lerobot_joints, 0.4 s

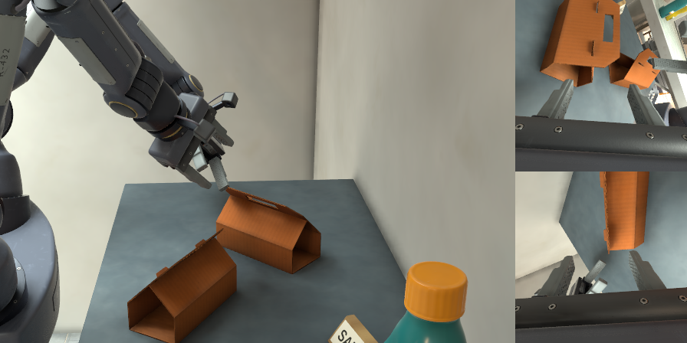R joints -33 24 0 125 -110 14 9, 442 28 181, 60 40 -70, -57 -40 -72, 70. L joints 25 39 6 102 44 61 96, 463 145 112, 7 -89 -46, -59 -41 70, 70. Torso joints 470. Base. Camera 209 -1032 581, 26 90 -36, 96 -28 0
{"right_j1.pos": -33.3, "right_j2.pos": 23.5, "right_j3.pos": 0.4, "right_j4.pos": 125.3, "right_j5.pos": -110.2, "right_j6.pos": 13.5, "right_j7.pos": 8.7, "right_grip.pos": 64, "left_j1.pos": 24.9, "left_j2.pos": 38.9, "left_j3.pos": 6.3, "left_j4.pos": 101.5, "left_j5.pos": 44.3, "left_j6.pos": 60.6, "left_j7.pos": 96.2, "left_grip.pos": 64, "t1.pos": 469.7, "forward.pos": 0.0, "left.pos": 0.0, "turn_left.pos": 0.0}

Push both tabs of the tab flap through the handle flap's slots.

{"right_j1.pos": -39.2, "right_j2.pos": 18.8, "right_j3.pos": -4.8, "right_j4.pos": 124.7, "right_j5.pos": -86.3, "right_j6.pos": 11.7, "right_j7.pos": -13.6, "right_grip.pos": 64, "left_j1.pos": 24.6, "left_j2.pos": 35.7, "left_j3.pos": 5.9, "left_j4.pos": 100.9, "left_j5.pos": 43.4, "left_j6.pos": 63.7, "left_j7.pos": 99.0, "left_grip.pos": 64, "t1.pos": 469.6, "forward.pos": 0.0, "left.pos": 0.0, "turn_left.pos": 0.0}
